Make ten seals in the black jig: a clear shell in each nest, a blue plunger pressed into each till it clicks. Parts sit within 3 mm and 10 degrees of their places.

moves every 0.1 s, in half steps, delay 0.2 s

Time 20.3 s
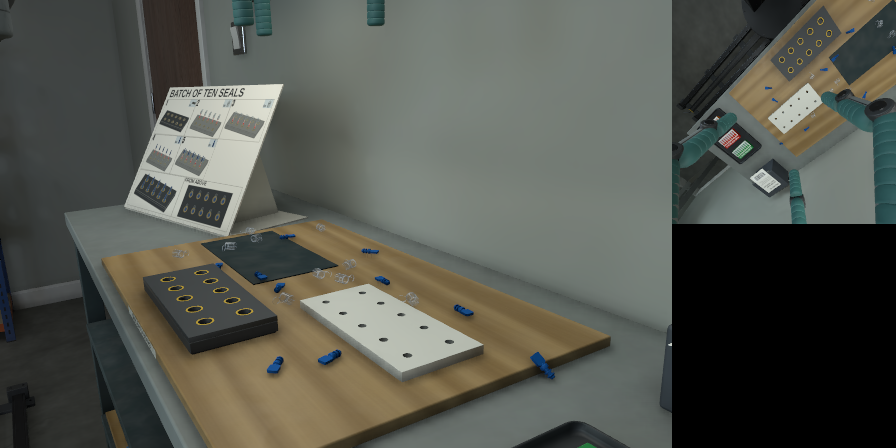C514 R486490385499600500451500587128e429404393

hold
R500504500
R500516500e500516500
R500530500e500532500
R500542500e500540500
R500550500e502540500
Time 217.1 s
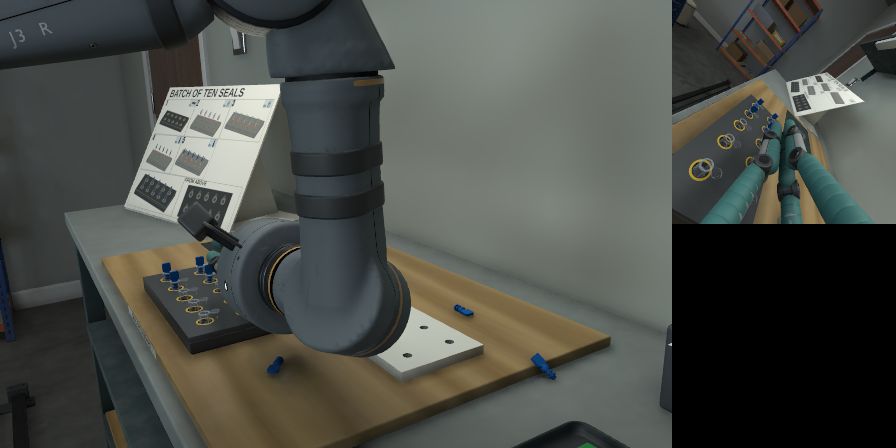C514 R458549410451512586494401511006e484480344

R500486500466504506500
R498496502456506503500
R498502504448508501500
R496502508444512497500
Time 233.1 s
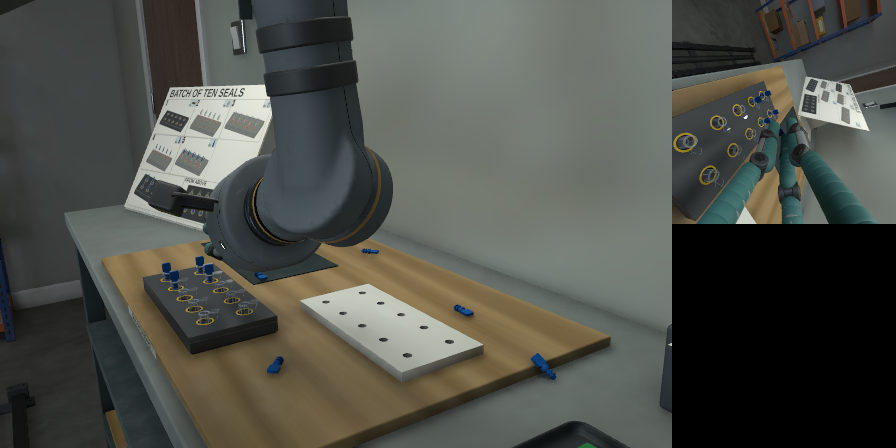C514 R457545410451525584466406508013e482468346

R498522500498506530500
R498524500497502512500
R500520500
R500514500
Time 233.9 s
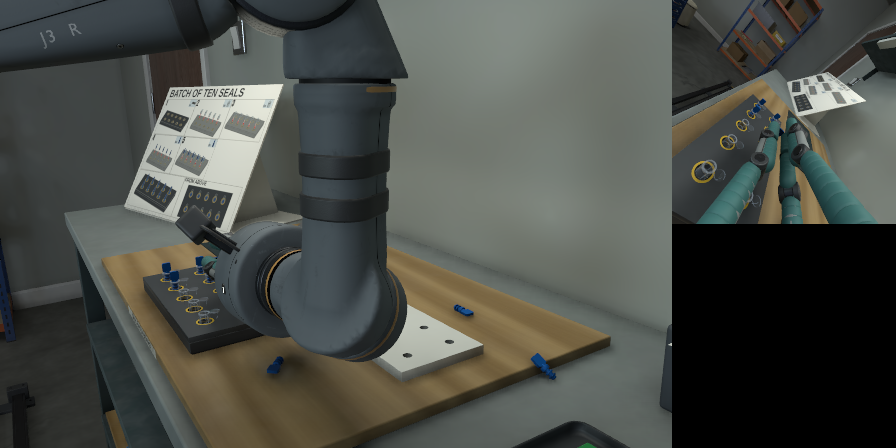C514 R457550410451513586494401511013e488482345

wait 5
R500504500
R500508500
R500510500
R500510500500500500490
R500510500
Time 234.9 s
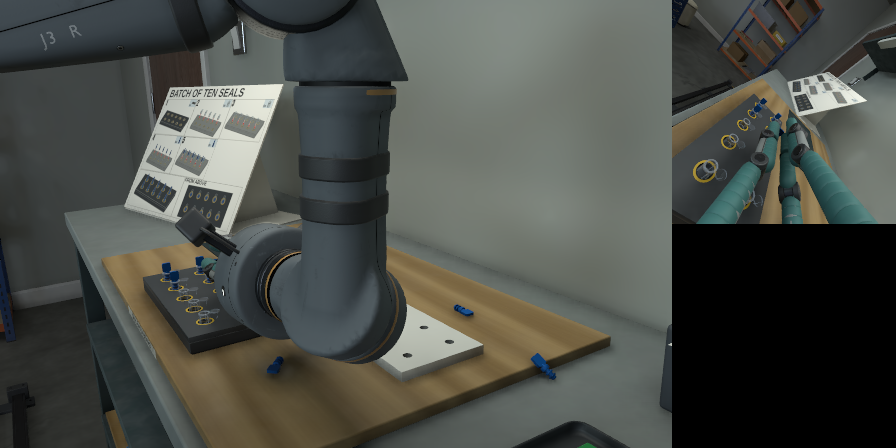C514 R457551410450512586494401511013e489483345

R500512500e496514498
R500512500
R502510498
R500510500
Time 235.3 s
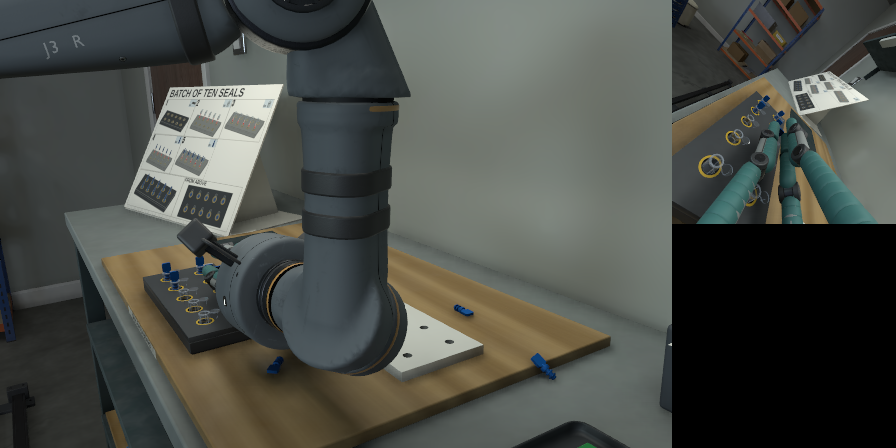C514 R457554410450512586494401511013e488486345

R500512500
R500514500
R498518500
R498518500
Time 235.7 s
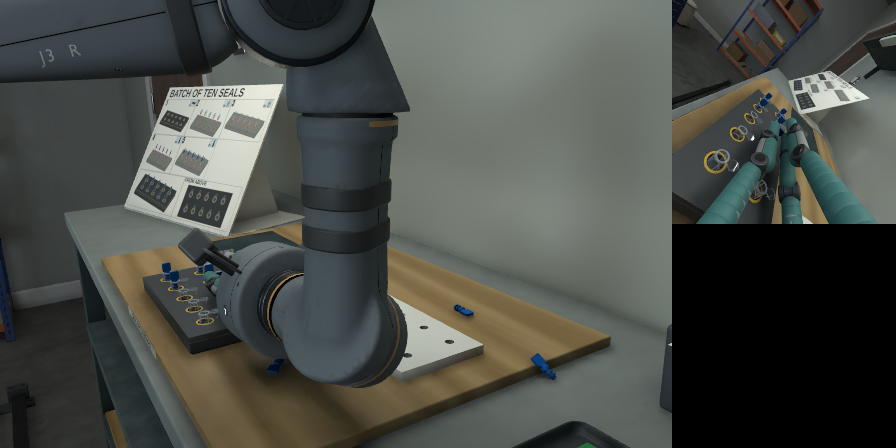C514 R457555410451511586495401510013e489488345

R498516500496498496510
R498508502
R498500502
R496496502
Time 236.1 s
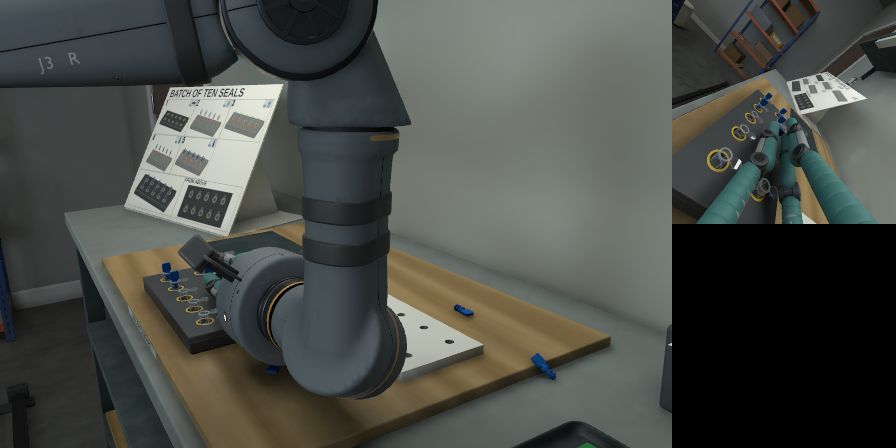C514 R458555410451510587495400509017e489489345

hold
R500498500498500500490
hold
hold
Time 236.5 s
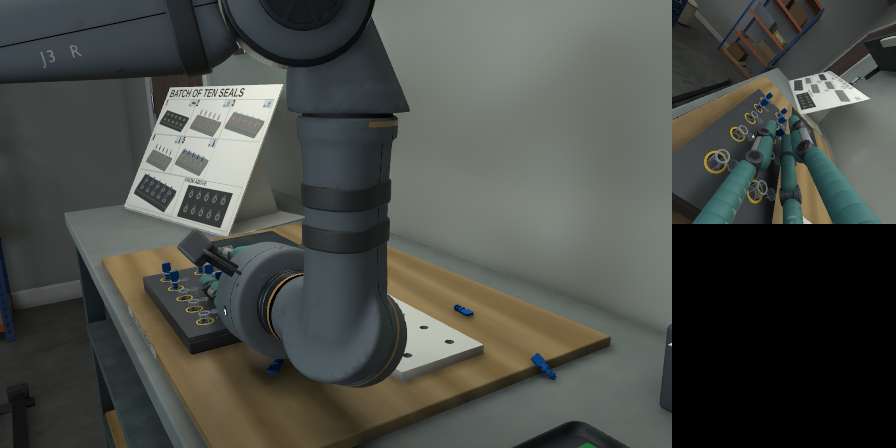C514 R457555410450512586494401511023e489487345

hold
hold
R500502500500500500504
hold
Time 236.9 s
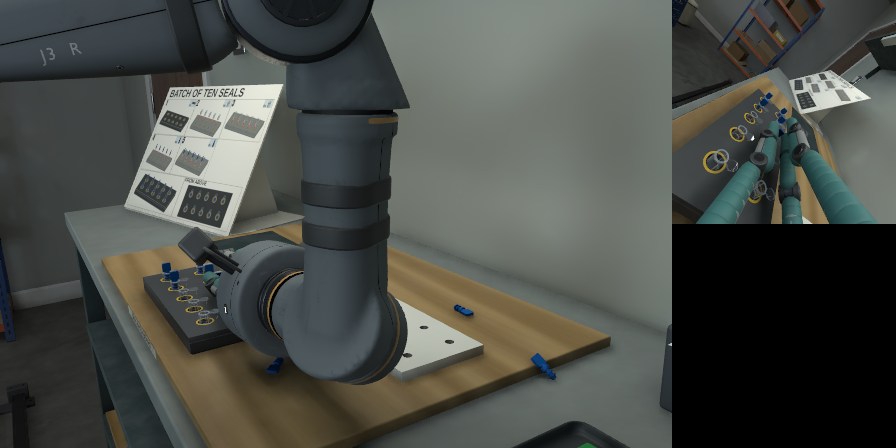C514 R457555410450513586494401511014e489486345

R500500500
hold
R500492500
R500478500
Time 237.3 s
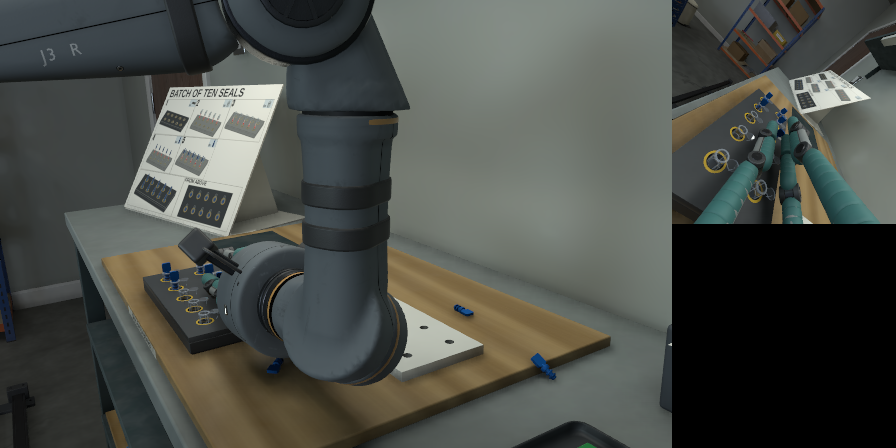C514 R457555410450512586494401511018e489487345

R498468500
R500464500
R500464500503498488526
R500464500506496470500
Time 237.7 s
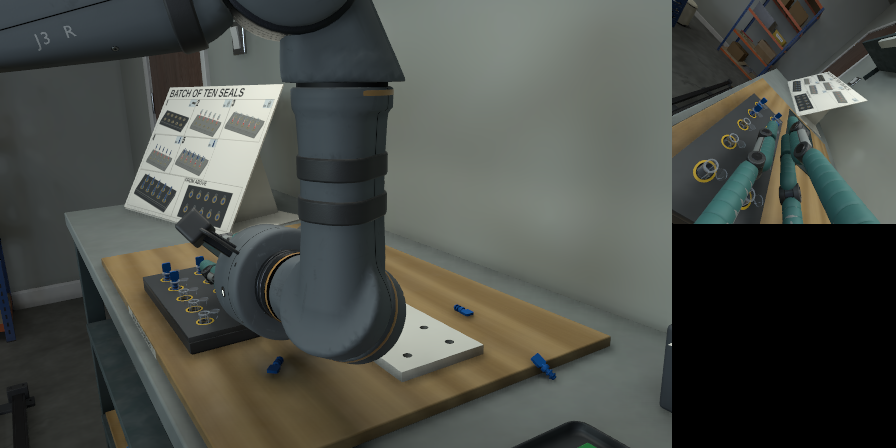C514 R457549410451513586494401512018e487480345

R498474500507490448500
R498488500506482426500
R500500500503476414500
R502502500495472414500
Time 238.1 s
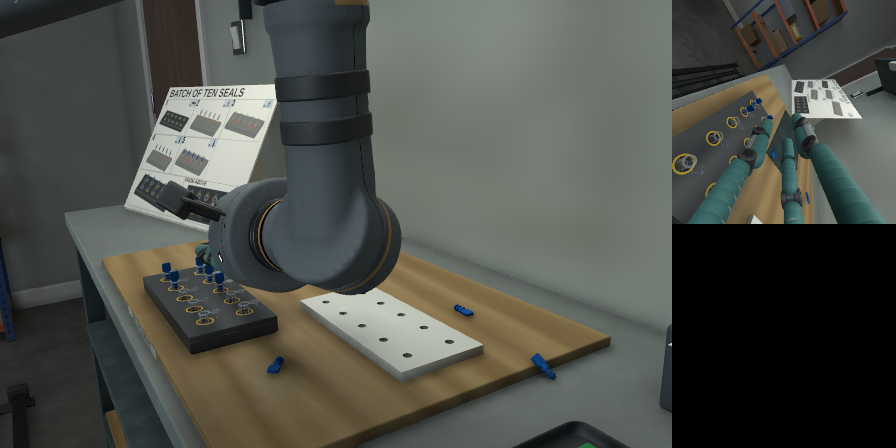C514 R457543410452528583456410505042e480465346

R505502490489468418500
R510504471487462421500
R521504451485456423500
R528504434482452429500
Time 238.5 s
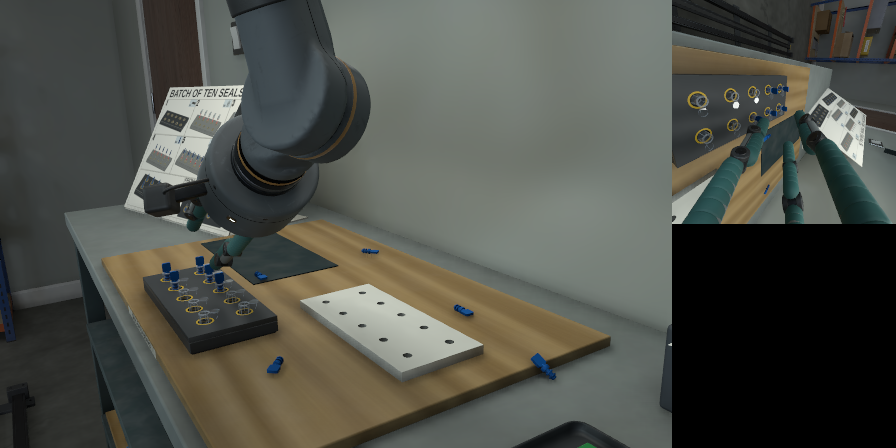C514 R458544407461560570412454491044e463446347

R534504426478446433500
R533506422474442437500
R533508422471438442500
R533510422469436448500
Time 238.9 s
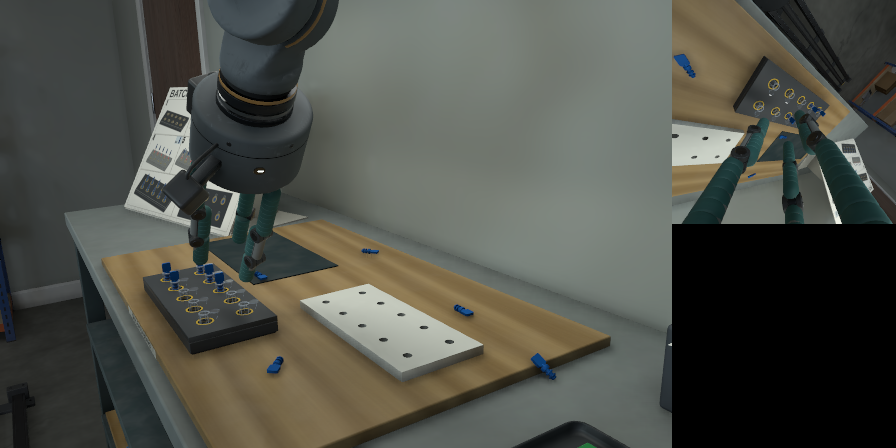C514 R465545392476586546410499456044e448436344

R535510420467430454500
R535510416465422458500
R532516426468426466500
R523528447477442479500
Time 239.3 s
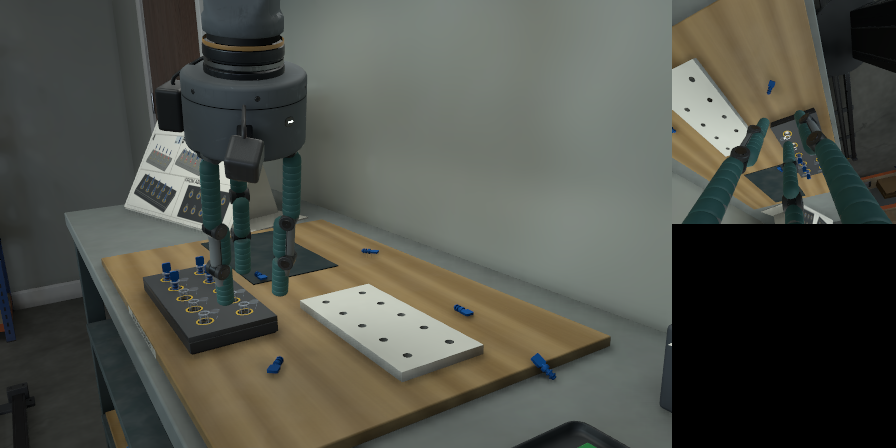C514 R473547374495598518449513415044e440431343

R514538469485464491500
R505542486492486496500
R500538494496496498500
R498532498
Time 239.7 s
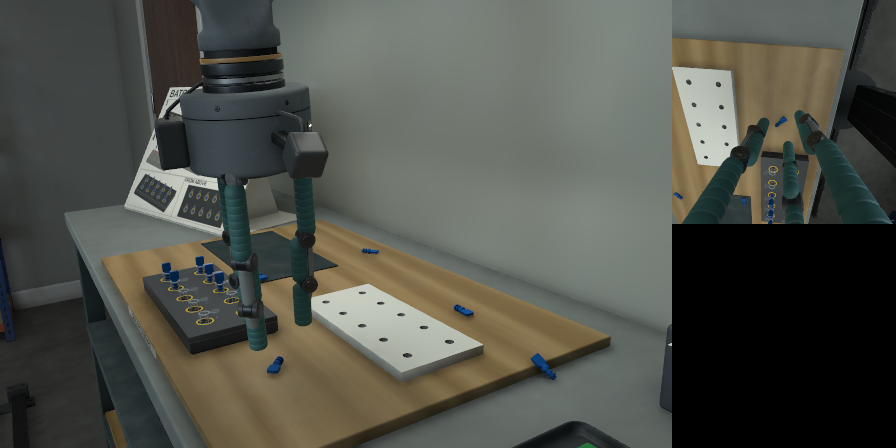C514 R477554367501600506478506403044e444433345

R498520498
R500508500
hold
hold
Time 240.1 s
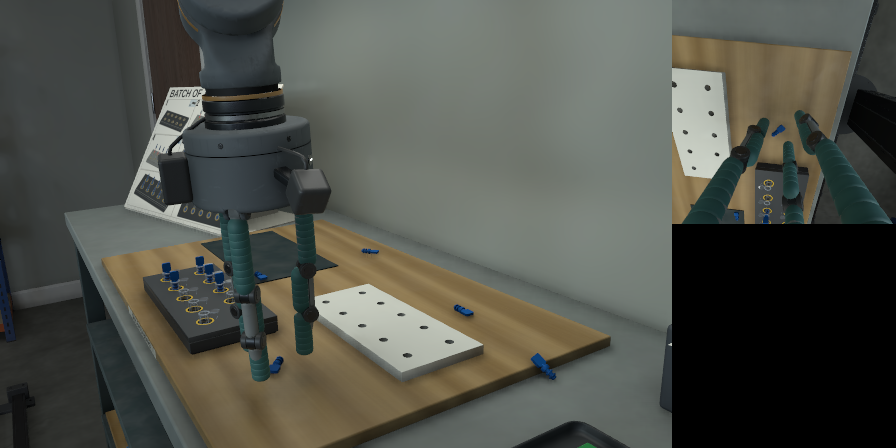C514 R477559366502600506478506403044e447435347

R500500500
hold
R498502500500500502475
R496506502
R496510504500502500500
R496510502500502500500
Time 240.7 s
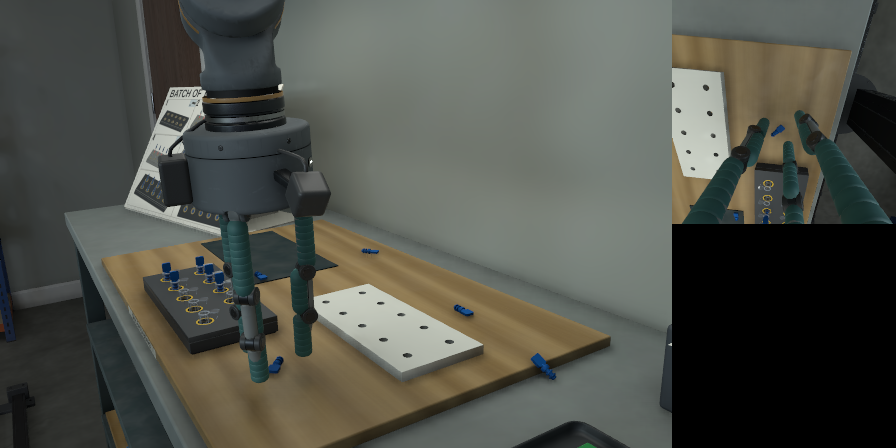C514 R476559367501600506478506403039e448435347

R496510502
R498510500e502510498
R500512500
R500510498
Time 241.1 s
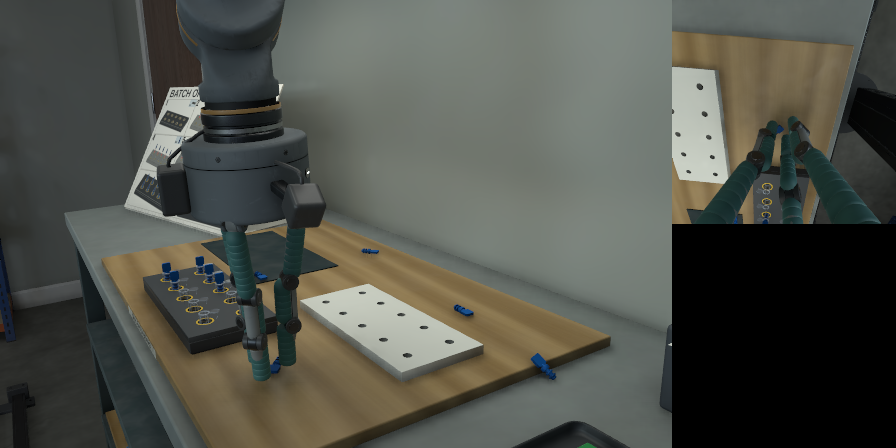C514 R476561367501600505477505403019e448437348

R502506500
hold
R500502500
R498502500500500500491
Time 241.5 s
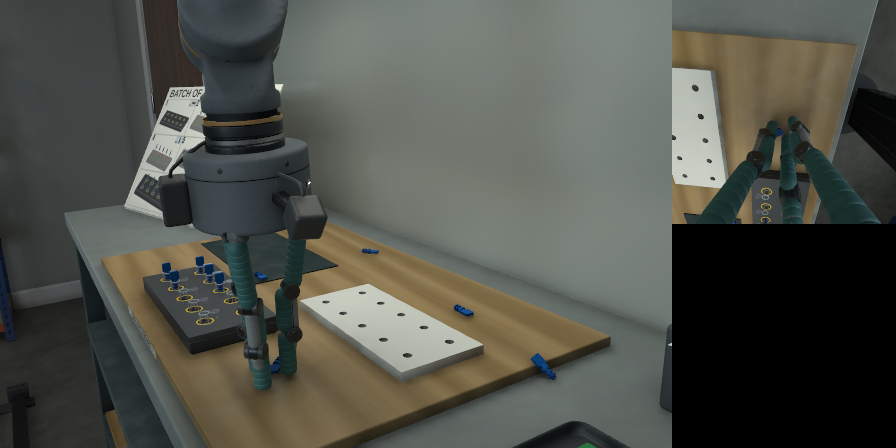C514 R476563367501600506477506403019e449438348

R500500500
hold
hold
hold
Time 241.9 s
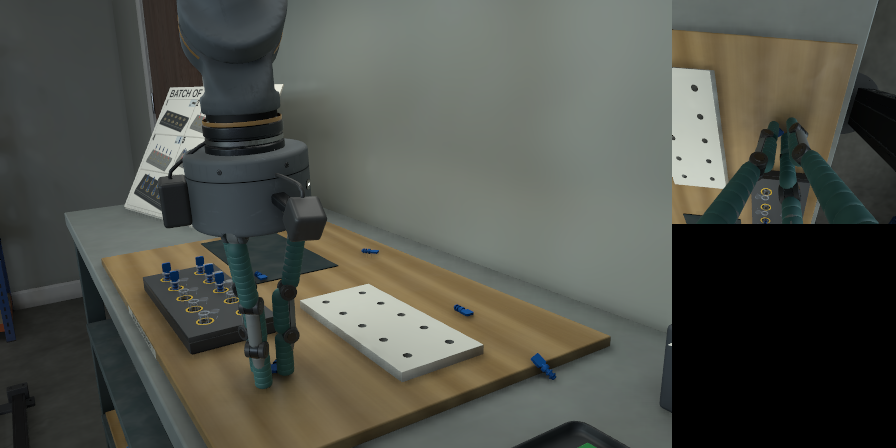C514 R476563367501600506477506403014e449438348

hold
R500486500500500500507
R498472500
R498466500
R498464500500502502490
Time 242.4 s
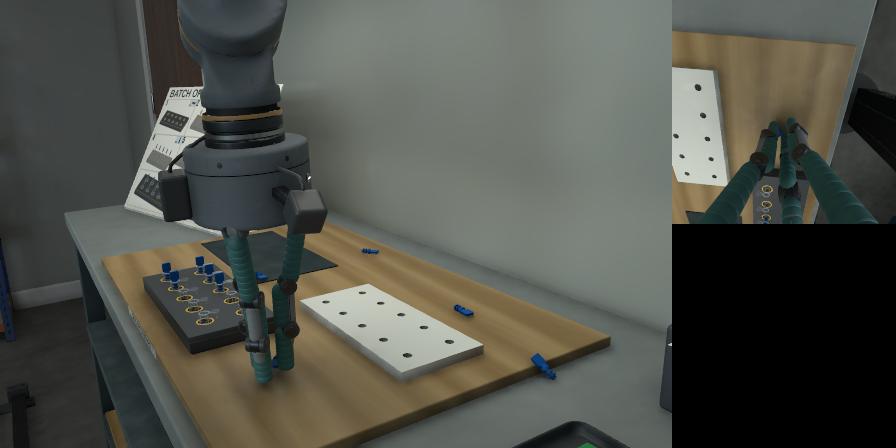C514 R476560367501600506477506403014e447436347

R498458504504514504500
R494456508508528508500
R485466517517552515500
R478480529527572524504
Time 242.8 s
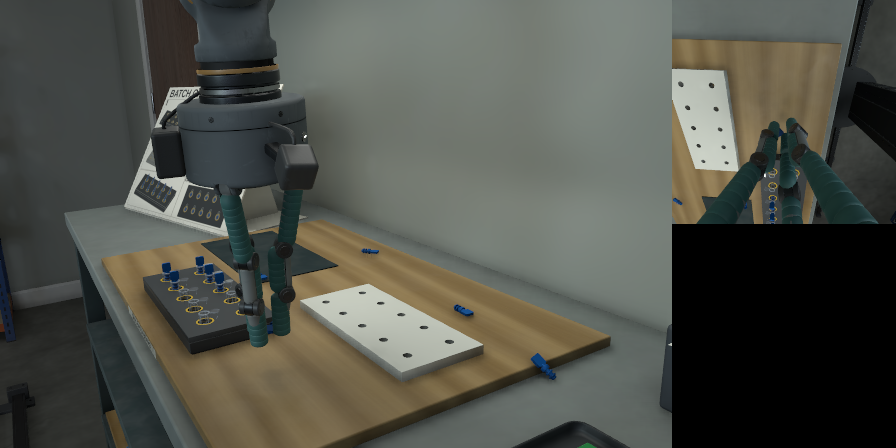C514 R475551368499600509466508406013e441432343

R472490538534576534500
R468492542538572540500
R469492544537570546500
R469494544535566552500
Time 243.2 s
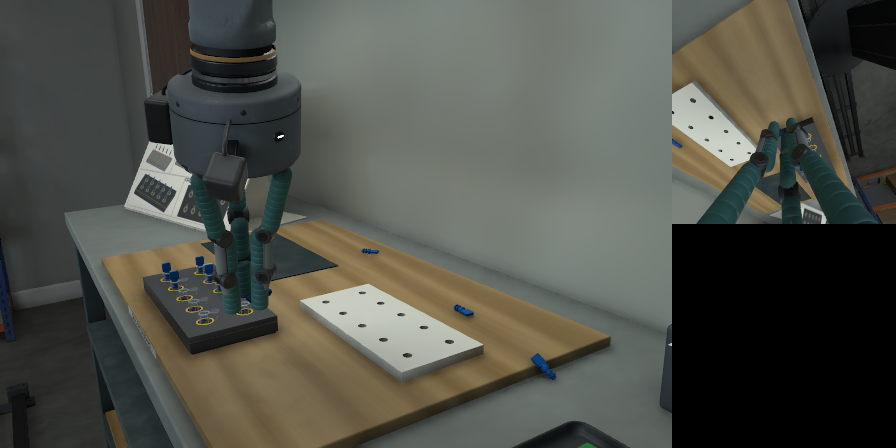C514 R469548376488593534420511441013e442433338

R469494546533562558500
R469494546532558562500
R469496544528554566500
R467498544526550571500
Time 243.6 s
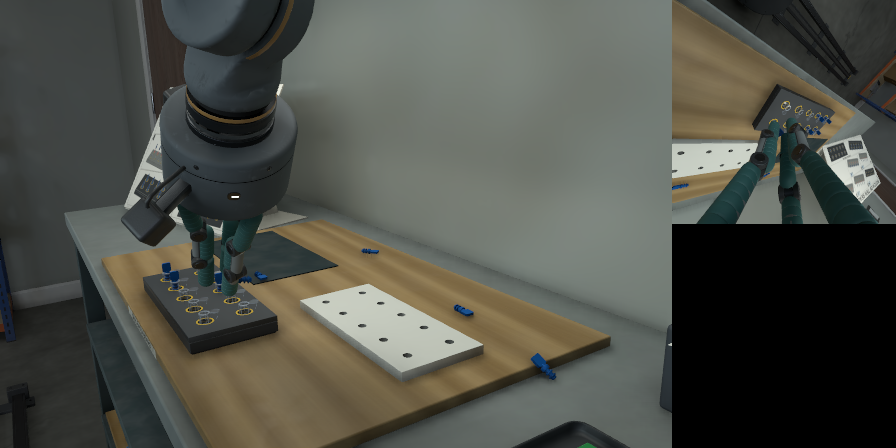C514 R462546386475574563403481484013e453440334

R465498546525542577500
R465498546523538581500
R467498546519532585500
R467498544515526587500
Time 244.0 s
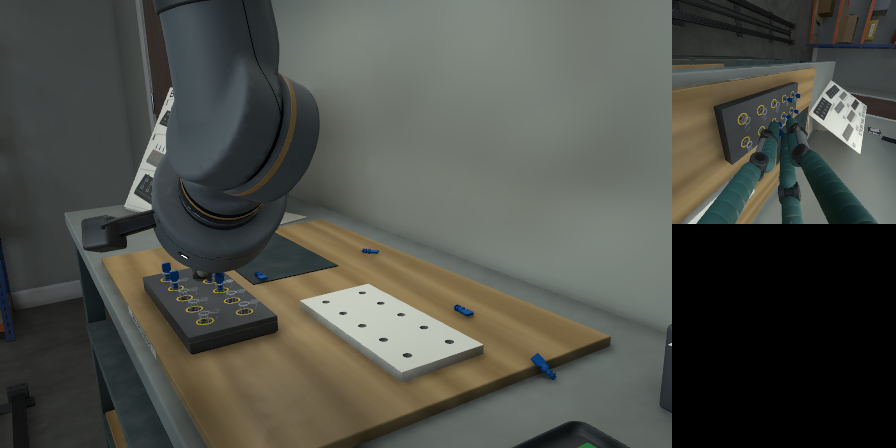C514 R454545396466543583428431506013e469455333

R472500538507520582500
R480504527500516572500
R487512515499508548500
R492520506499504524500
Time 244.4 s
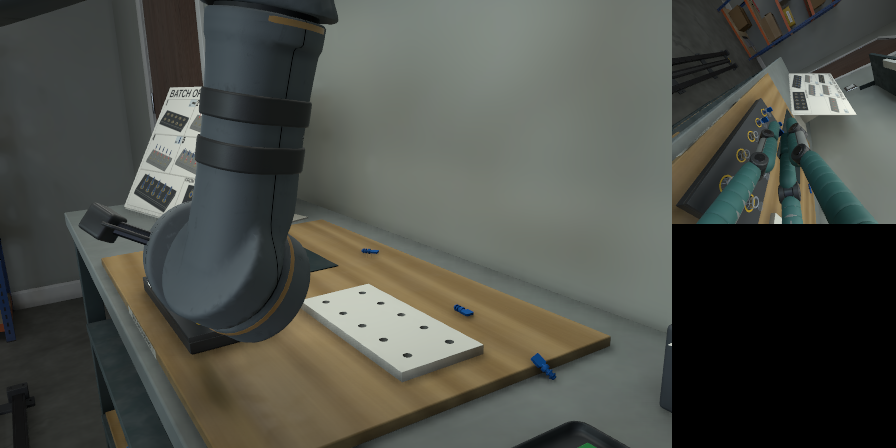C514 R448545404462516591483402510013e482474337

R498522502
R500518500
R500510500
hold
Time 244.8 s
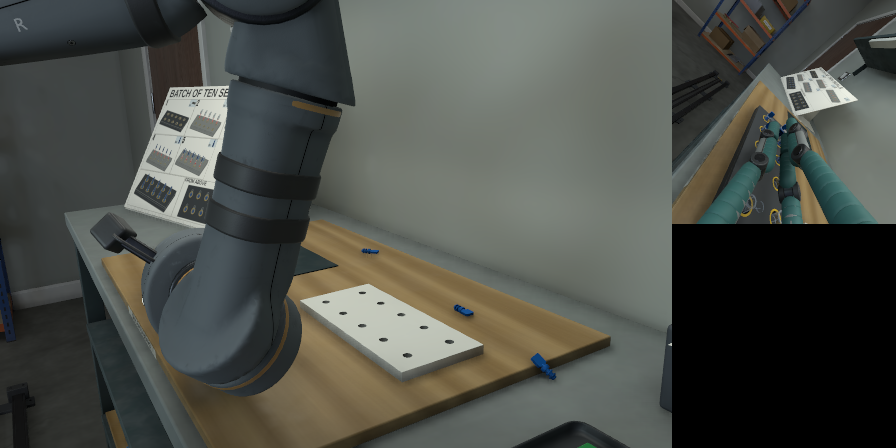C514 R447549405462512592494401510013e485482338

hold
hold
hold
hold
hold
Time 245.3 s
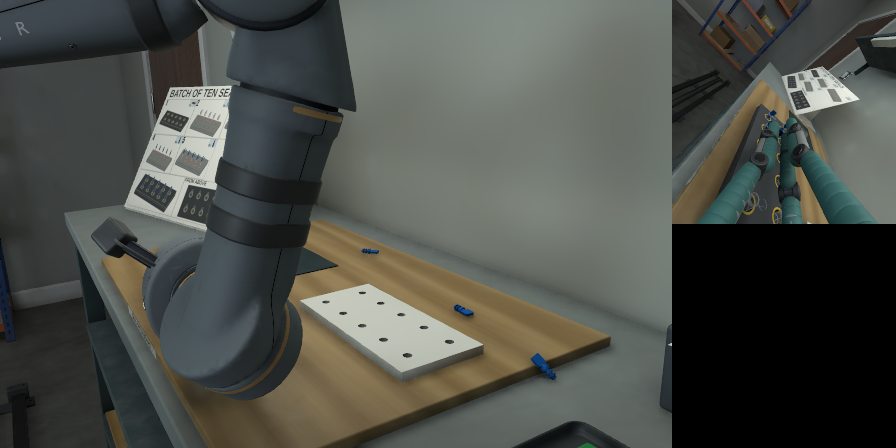C514 R447550405463512592493401510013e485482338

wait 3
R498504500
R498508500500500502500
R500510500
R500512500500500500490
R500512500
R500510500
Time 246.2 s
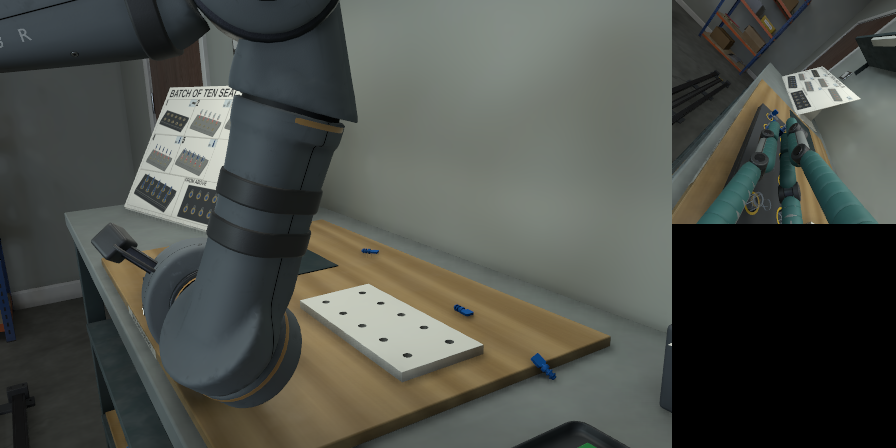C514 R447551405462512592494401510013e485485338

R500510498
R500512498
R500512500
R500512500
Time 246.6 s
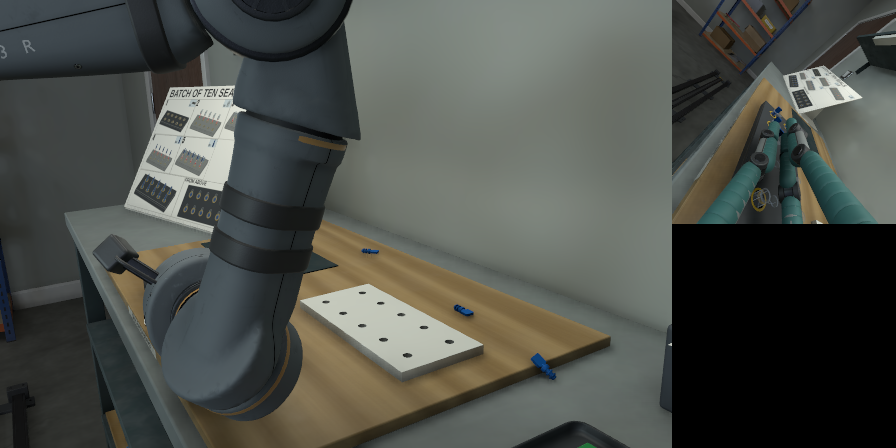C514 R447554405462512592494401510013e486487337

R500516500
R498518500
R500518500
hold
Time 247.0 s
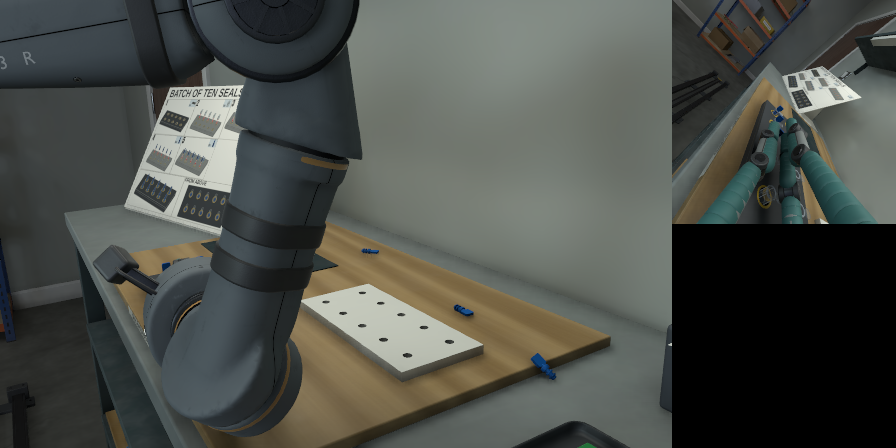C514 R447555405463509592495400508013e487490337

R500508502
R502500502494496496504
R502498504494484498500
R502498502498474500500
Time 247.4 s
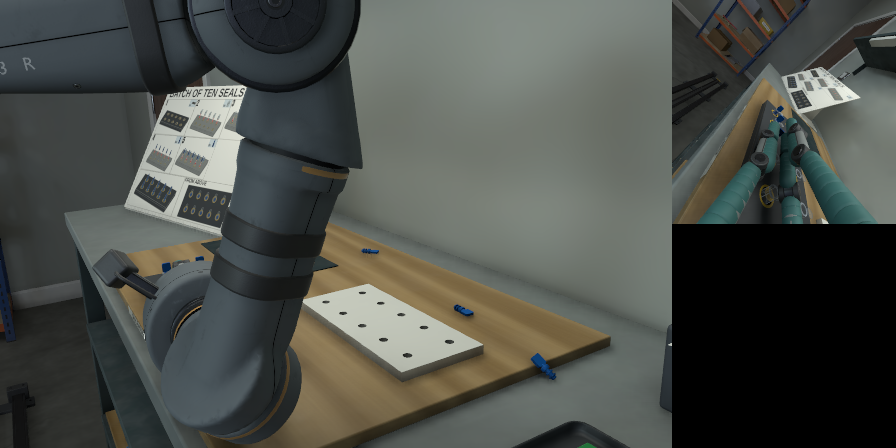C514 R447555405462510592494401509013e486489338

R502500502500482500500
R502500502500494500509
R500500500
hold
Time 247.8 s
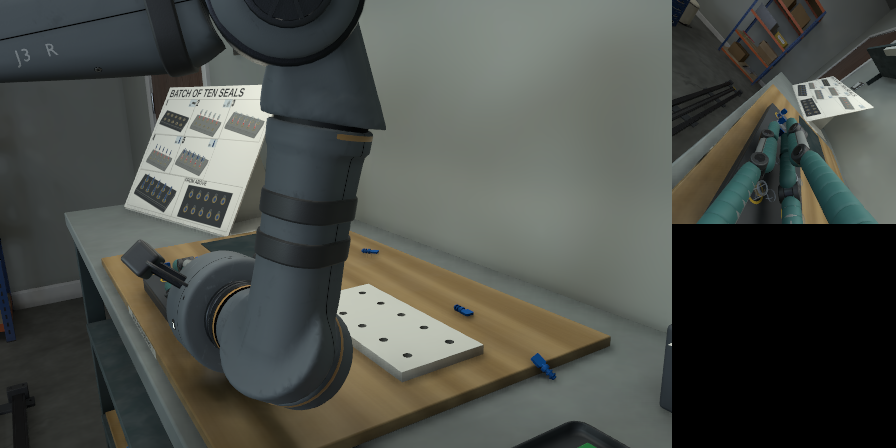C514 R447555405450512586493401509014e487487341

hold
R500500500500500500510
R500500500500500500504
hold
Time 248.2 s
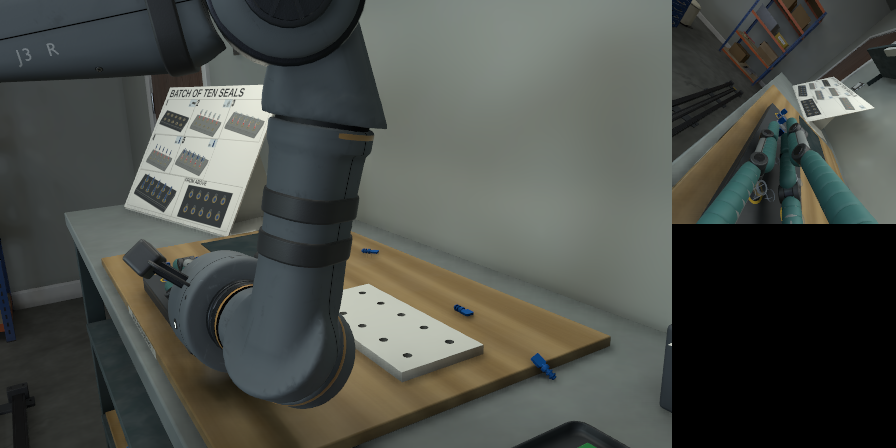C514 R447555405450512586493401509015e487487341

hold
R500492500
R500478500
R500468500
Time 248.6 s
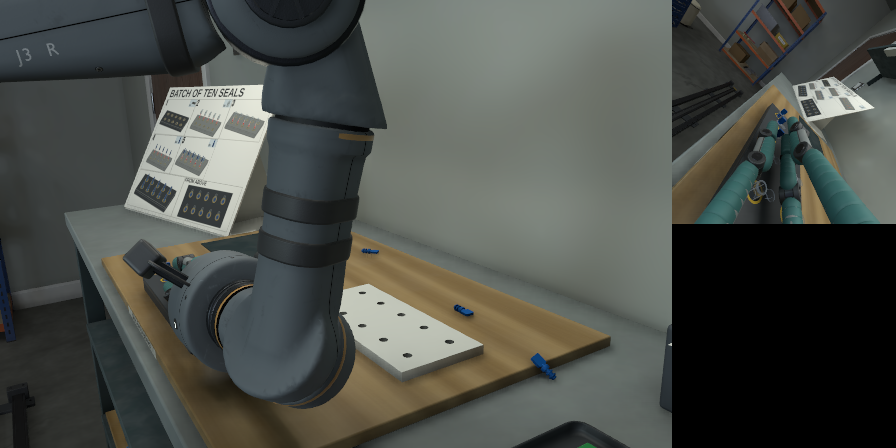C514 R447554405450512586493401509018e487486341

R498464500
R500464500492502508526
R500464500477504525500
R500474500458510543500e470436502
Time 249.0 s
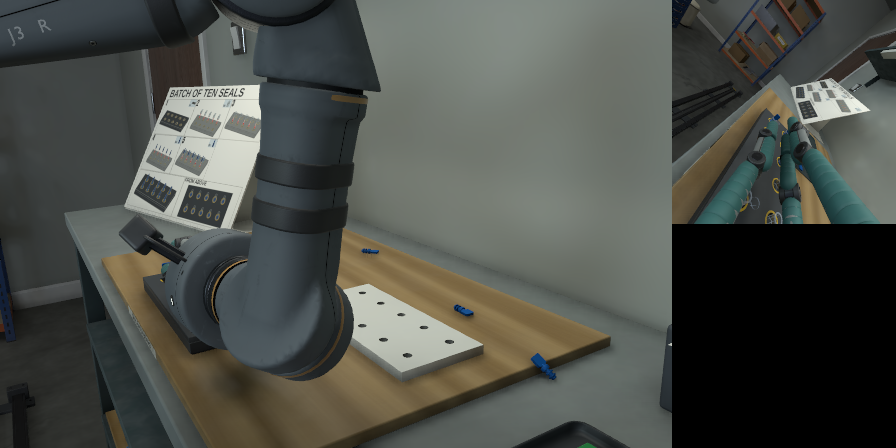C514 R447547405451512586493401511018e485478341

R498490500439518558500e466428508
R498498500428526562500
R502502502421532559500
R510504501423536553500
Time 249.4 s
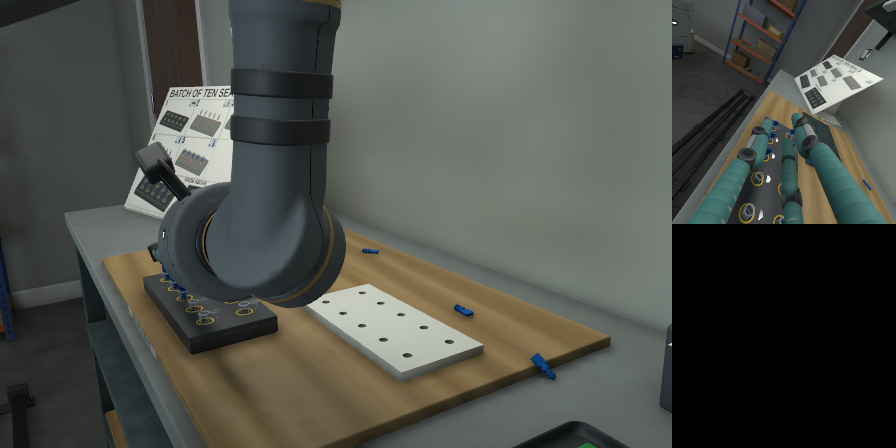C514 R447543405453528584529415545042e478461343

R530504498429540546500
R548504495432544540500
R572502492436548536500
R591502489442550531500
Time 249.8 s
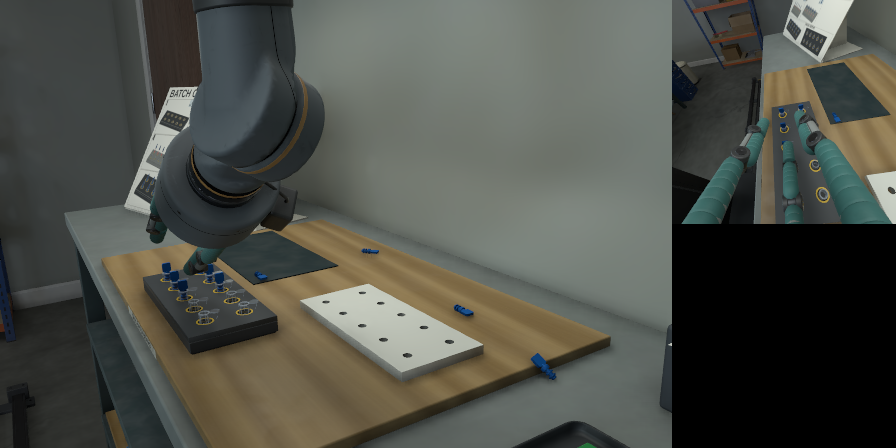C514 R452544404459557572569467565044e466443348

R607504486442556527500e490478539
R615506485441560525500e501486550
R620506489441566521500e507498554
R623506485441572517500
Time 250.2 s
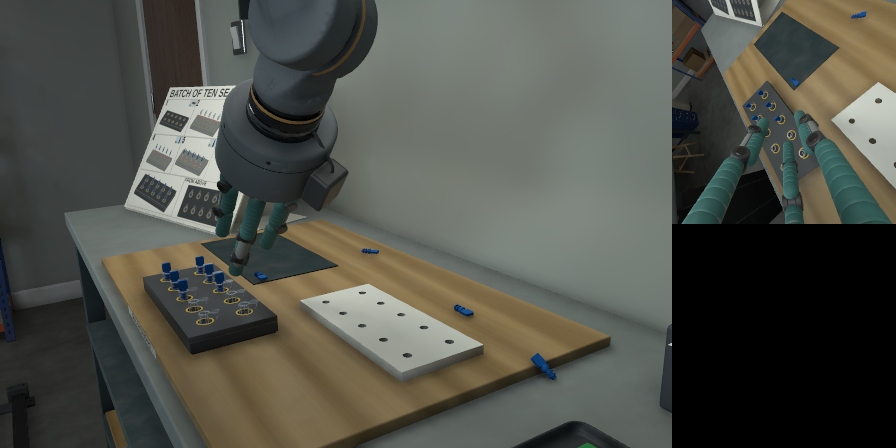C514 R472545402470578555593510537044e463438356

R627506481443576511500
R627508483446580505500
R627508485452584501500
R625508483458586498500
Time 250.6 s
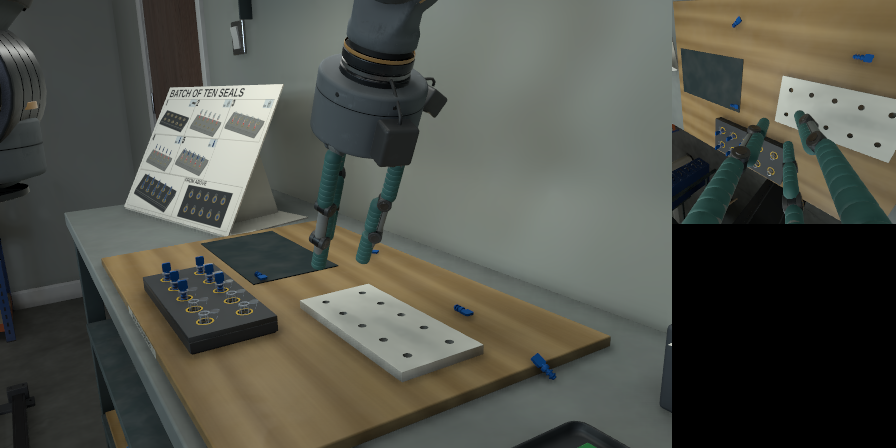C514 R499546399483594530594525476044e468441367

R609514482468580498500
R585526485478570497500
R554536491486548497500
R524542497492524496500
